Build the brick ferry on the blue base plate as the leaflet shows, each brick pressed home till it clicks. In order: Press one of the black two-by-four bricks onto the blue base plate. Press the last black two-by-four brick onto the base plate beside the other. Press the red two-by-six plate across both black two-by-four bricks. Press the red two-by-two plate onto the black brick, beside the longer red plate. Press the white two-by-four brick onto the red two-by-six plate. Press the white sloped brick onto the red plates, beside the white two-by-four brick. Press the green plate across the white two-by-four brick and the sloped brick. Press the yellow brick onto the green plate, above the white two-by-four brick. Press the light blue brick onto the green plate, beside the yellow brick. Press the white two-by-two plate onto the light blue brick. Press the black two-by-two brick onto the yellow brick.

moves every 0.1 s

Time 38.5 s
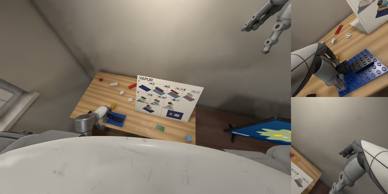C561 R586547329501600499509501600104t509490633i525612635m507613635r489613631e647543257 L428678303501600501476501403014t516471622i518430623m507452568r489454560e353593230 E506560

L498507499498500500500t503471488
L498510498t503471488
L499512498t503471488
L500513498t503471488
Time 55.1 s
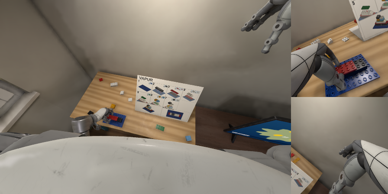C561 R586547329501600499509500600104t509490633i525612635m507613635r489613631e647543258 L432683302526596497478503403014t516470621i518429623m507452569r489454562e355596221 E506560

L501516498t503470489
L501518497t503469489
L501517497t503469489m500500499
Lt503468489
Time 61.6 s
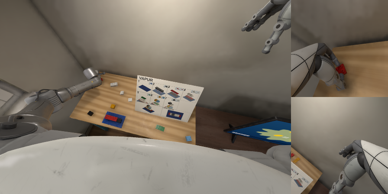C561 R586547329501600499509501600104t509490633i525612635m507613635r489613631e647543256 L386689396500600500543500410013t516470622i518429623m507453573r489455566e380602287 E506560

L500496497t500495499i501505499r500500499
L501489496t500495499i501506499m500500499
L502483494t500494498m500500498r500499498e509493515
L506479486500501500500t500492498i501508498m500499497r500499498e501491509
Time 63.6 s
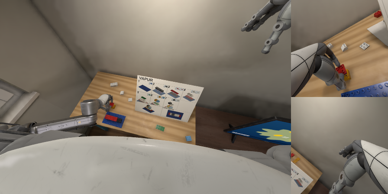C561 R586547329501600499509501600104t509490633i525612635m507613635r489613631e647543257 L431674322508600500491501400013t516470622i518429624m507451568r489453561e355595246 E506560

L526503454500510498500t501491498
L525504455499510499500t501491498i502510496
L524505456499509499500t501491498
L521506463499506499500t501491497
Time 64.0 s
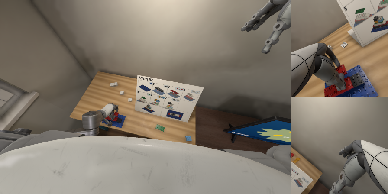C561 R586547329501600499509501600104t509490633i525612635m507613635r489613631e647543257 L442675304509600498477500403013t516470623i518430624m507451568r489453561e356599237 E506560

L516507471499503499500t500491497
L510509480t500491497i501509496
L505509489t500491497
L501507495t500491497
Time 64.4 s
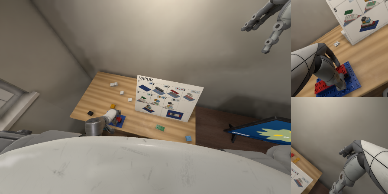C561 R586547329501600499509501600104t509490633i525612635m507613635r489613631e647543257 L447678297510599498476500403014t516470622i518429624m507451568r489453561e359603232 E506560

Lt501491497
L499501499t501491497
Lt501491497
Lt501491497
Lt501491497
L499503498501500500500t501491497
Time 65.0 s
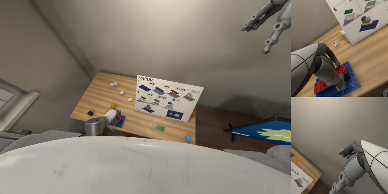C561 R586547329501600499509501600104t509490633i525612635m507613635r489613631e647543257 L447678297510599497476500403014t516470622i518429624m507451568r489453561e359603232 E506560

L499506497503500500500t501491498
L499507497503500500500t501491498e505506511
L499508498t501490498e505506514
L499507499t501490497e505506515
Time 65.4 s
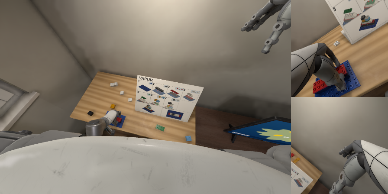C561 R586547329501600499509501600104t509490633i525612635m507613635r489613631e647543257 L446681297510600500476503403014t516470623i518430624m507451568r489453561e360604230 E506560

L499505499t501490497e504505516
L499504498t501490497e503504516
L499504498t501490497e503504516
L499504498t501490497e503504516
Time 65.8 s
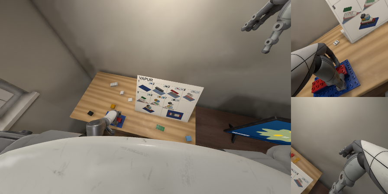C561 R586547329501600499509501600104t509490633i525612635m507613635r489613631e647543257 L446682297510600500476503403014t516470622i518429624m507451568r489453561e360605230 E506560

Lt501491497e503504516
Lt500491497
Lt500491497
Lt500491498
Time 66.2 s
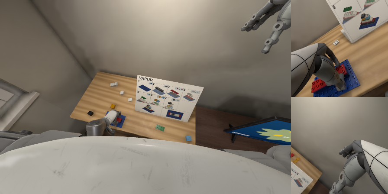C561 R586547329501600499509501600104t509490633i525612635m507613635r489613631e647543257 L446682297510600500476503403014t516470622i518429623m507451568r489453561e360605230 E506560

L499504498t501486496i503513494
L499507498t501483495i503516493
L499509498t501483495
L500511498t501482495i502517493
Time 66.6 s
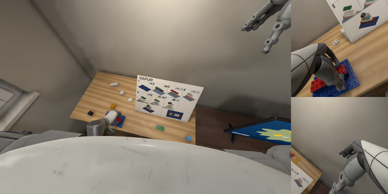C561 R586547329501600499509501600104t509490633i525612635m507613635r489613631e647543257 L446683297510600501476503403014t516471622i518430623m507451568r489453561e360605230 E506560

L500511498t501482495
L499511498500500500500t502480494i503518493
L499511498t502478493i504519491
Lt502477493i504520491
L499509498t501488497i502511496
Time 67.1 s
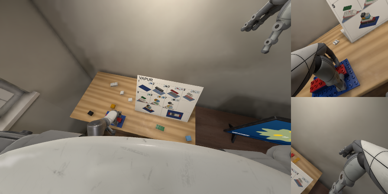C561 R586547330501600499509501600104t509490633i525612635m507613635r489613631e647543258 L446683298510599501476504403014t516471621i519430623m507451568r489453561e360606230 E506560

L499507498t500500501i499500500
L499505498t500501500
L499503497i499499500
L499501497t500501500i500498501
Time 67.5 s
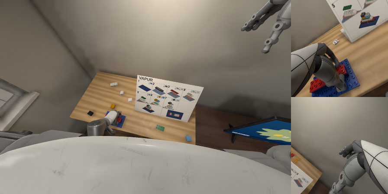C561 R586547329501600499509501600104t509490633i525612635m507613635r489613631e647543257 L446683297510600501476503403016t516472622i518430622m507451568r489453561e361606229 E506560

Lt500502500i500498501
Lt499505500i499494500m500500501r500500501
Lt499507500i498489500m500501506r500502505
Li498489500m500502508r500503507
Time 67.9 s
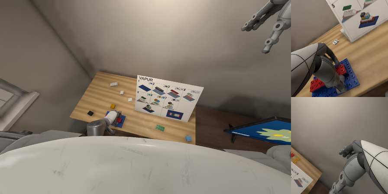C561 R586547329501600499509501600104t509490633i525612635m507613635r489613631e647543257 L446683297510600501476503403023t515476622i517423623m507452569r489454562e361606229 E506560

L499501499i499495501m500502508r500503507
Lm500500506r500501505
Li500502500m500500504r500500504
Li500501500
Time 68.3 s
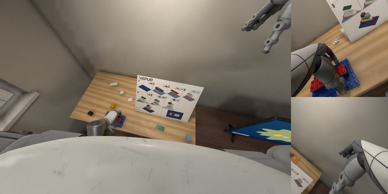C561 R586547329501600499509501600104t509490633i525612635m507613635r489613631e647543257 L446683297510600501476503403028t515480622i516418624m507453578r489456570e360606229 E506560

L499497498m500500502
L499491500
L498486506500499500500e497495527
L495483514
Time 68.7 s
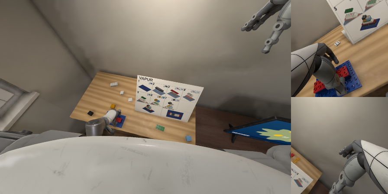C561 R586547329501600499509501600104t509490633i525612635m507613635r489613631e647543257 L446679298510600501477503403028t515480622i516419623m507453580r489456571e359604231 E506560

L491485527500497501500
L489488538500494502500
L487491544500493502500
L486493547500492502500e506498547
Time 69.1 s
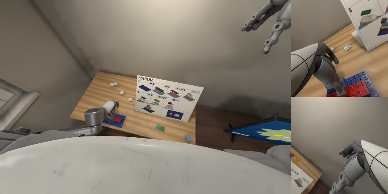C561 R586547329501600499509501600104t509490633i525612635m507613635r489613631e647543257 L441673314508600501484502401028t515480622i516419623m507453580r489456571e358601241 E506560

L486495548500492502500e509499547
L486496548500492502500e511501545
L486497548500492502500e513502543
L486497548501492502500e516503543
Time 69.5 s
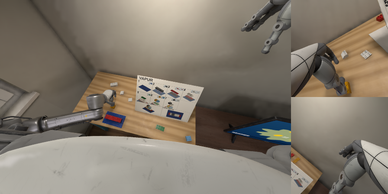C561 R586547329501600499509501600104t509490633i525612635m507613635r489613631e647543257 L435671335505600501496501400028t515480622i516419623m507453580r489456571e360599255 E506560

L486497548501492502500e518503542
L486498547500492502500e520504542
L486499548500492502500e523504543
L486501548500492502500e525505543
